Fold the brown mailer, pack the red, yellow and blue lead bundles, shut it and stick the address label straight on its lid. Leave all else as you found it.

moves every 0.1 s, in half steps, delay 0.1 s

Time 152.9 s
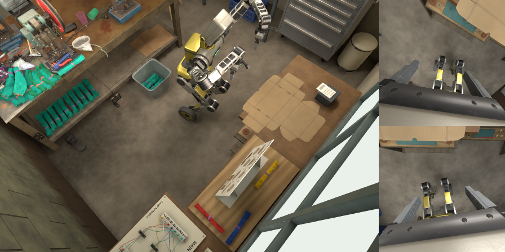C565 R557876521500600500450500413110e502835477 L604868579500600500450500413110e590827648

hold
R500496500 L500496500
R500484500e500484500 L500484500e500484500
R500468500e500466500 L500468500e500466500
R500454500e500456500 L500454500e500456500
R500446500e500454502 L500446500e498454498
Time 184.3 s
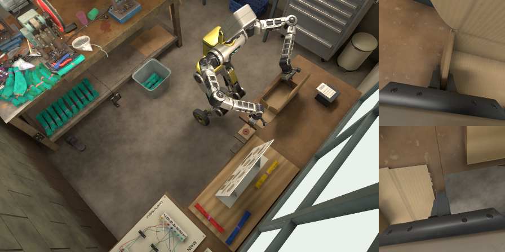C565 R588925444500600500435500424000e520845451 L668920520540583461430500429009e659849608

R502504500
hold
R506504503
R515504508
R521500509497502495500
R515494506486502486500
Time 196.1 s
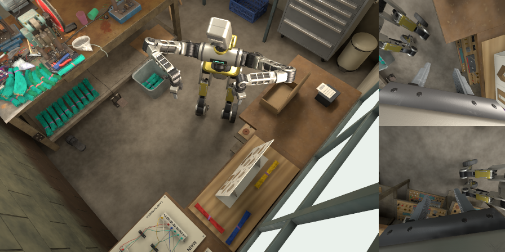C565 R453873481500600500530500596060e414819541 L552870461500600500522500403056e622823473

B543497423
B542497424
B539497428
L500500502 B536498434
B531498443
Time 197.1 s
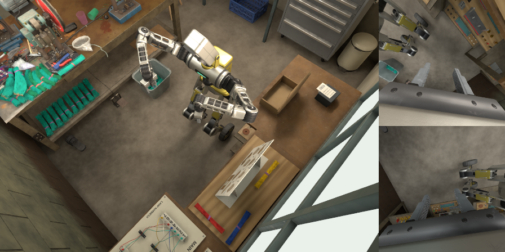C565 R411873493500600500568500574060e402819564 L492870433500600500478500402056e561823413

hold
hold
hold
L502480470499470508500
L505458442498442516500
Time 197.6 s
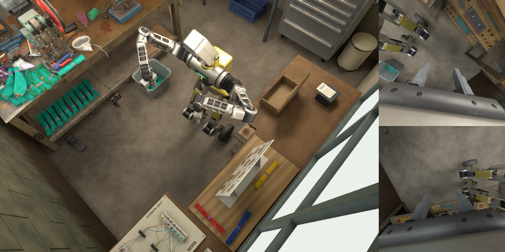C565 R411873493500600500568500573060e402819564 L492870432500600500478500402056e561823412

L505446428499430520500
L504448430501430520500
L504448430503430521500
L508450430503430521500e531498511
L512454431507430521500e530498513
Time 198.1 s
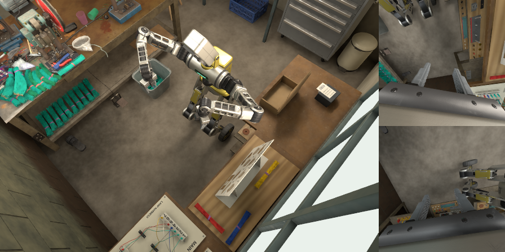C565 R411873493500600500568500573060e402819564 L493857415484599496537502407056e570824414

L518456432509434522500
L529458427507446519500
L542458423502462512500
L561462416495484503500
L578466412491500495500
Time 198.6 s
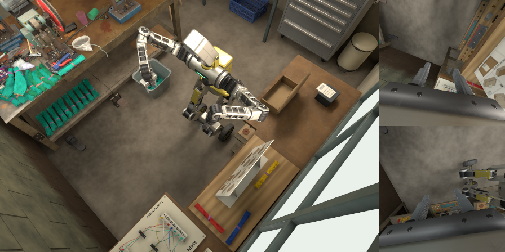C565 R411873492500600500568500573060e402819564 L499845396471595490577517439056e578826416

L590472412489508492500
L596476415487510490500e521504509
L599478418487510490500
L599480420487510490500
L603486422489510490500
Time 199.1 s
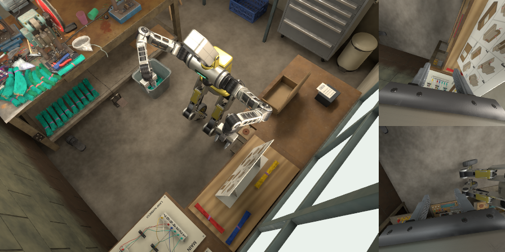C565 R411873492500600500568500573060e402819564 L523837373476595482575507435056e583828418

L608490429489502490500
L612496440490474497500
L615504450491444503500
L617512459493430507500
L621514463492428511500
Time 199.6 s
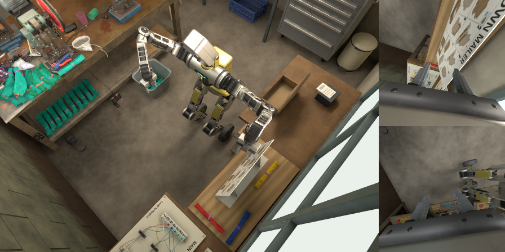C565 R411873493500600500568500573060e402819564 L552836356483594472585500448056e587831419

L622516468490428515500
L622518468487428516500
L622520468487430516500
L622520470487432518500
L616522471483432522500
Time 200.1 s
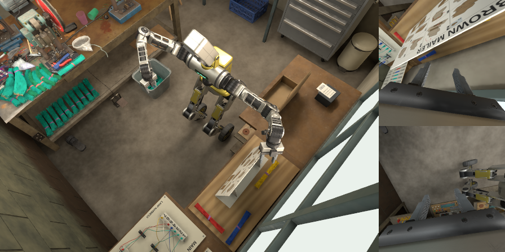C565 R411873493500600500568500573060e402819564 L584840347494590456599512510056e596840423

L607526475482432526500
L589538483484434528500
L568550490489438531500
L542560500498442538500
L521566509510444544500
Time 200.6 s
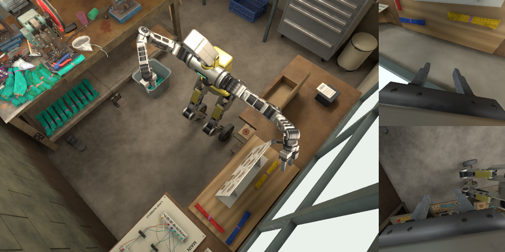C565 R411873493500600500568500573060e402819564 L610850342503583445570538561056e602851426

L506574517516446545500
L495584519518446545500
L489590523520444545500
L484590526520442543500
L482590528522442540500
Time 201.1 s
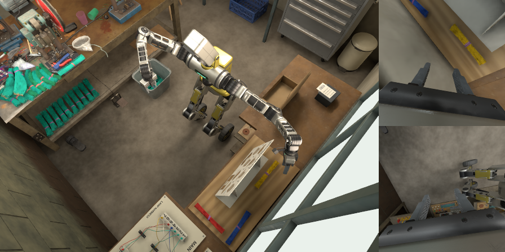C565 R411873492500600500568500573060e402819564 L612870346493589455512545588056e606860430

L482592526525444538500
L482592526525442538500
L484592526527440536500e504538517
L484590526529440535500
L484582524528446530500
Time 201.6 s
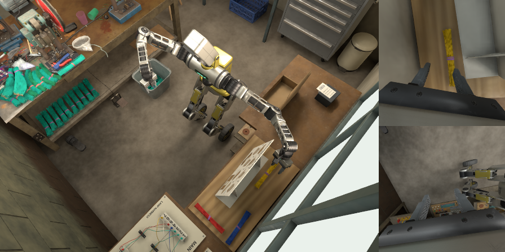C565 R411873493500600500568500573060e402819564 L607895353482593469452519585056e608870436

L489552517517466519500e506508513
hold
hold
hold
hold
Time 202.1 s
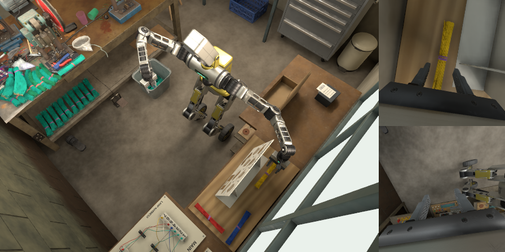C565 R411873492500600500568500573060e402819564 L605906356475594476430500571056e609873439

L500500500
L495520495505498505496
L486556488512496512500
L484568484514496512500
L488554488507496507500
L491532495502498502492
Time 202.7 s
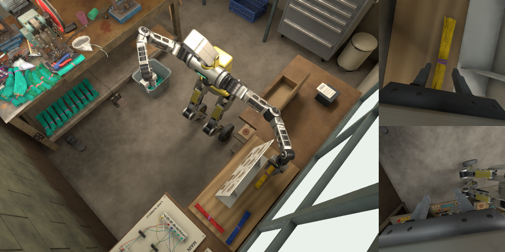C565 R411873492500600500568500573060e402819564 L602915354470594482429491569052e607871435

L494518499
L498506498500500500460
L500502498500500500460
L500500500498500500490
L500500500498500500490
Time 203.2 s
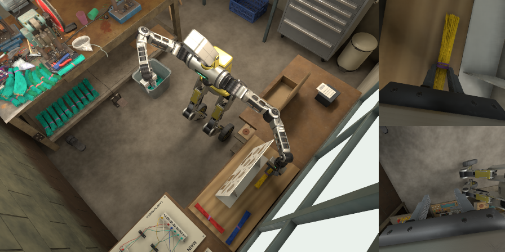C565 R411873493500600500568500573060e402819564 L601920353469594483428489569027e607870434

L504492503500500500490
L508476503
L510442503498500500500
L510402499494500499500
L513376496490500499500
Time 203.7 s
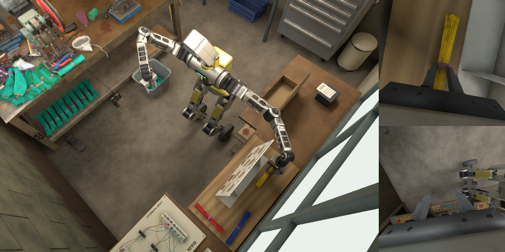C565 R411873492500600500568500573060e402819564 L603914354469593482428490569027e607869435

L517368492486500496500
L520368491482500495500
L520368491481500495500e489470480
L509370493480500497500e485470478
L494370497478500497500
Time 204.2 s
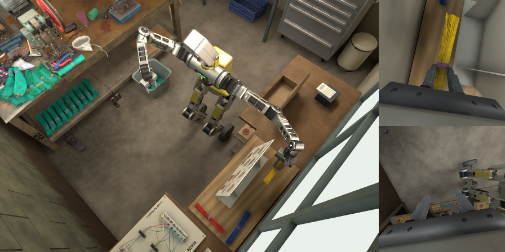C565 R411873492500600500568500573060e402819564 L607881352472591469428501569027e607862432

L469376503475512494500
L440386511467532493500
L414402520463546492500
L399418525465550493500
L390432534465550493500
